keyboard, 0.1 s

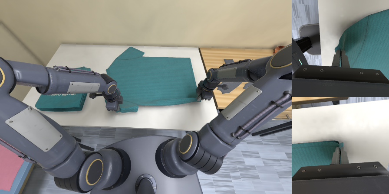R 341 650 381, 0 100 0, -4 0 -100, 3. L -163 604 293, 0 100 0, 4 0 100, 3. Base. Camera 689, 0 86 52, 100 0 0

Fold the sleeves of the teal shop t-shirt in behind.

R> r4 w3 k1 x3 L> d1 r12 w9 x2
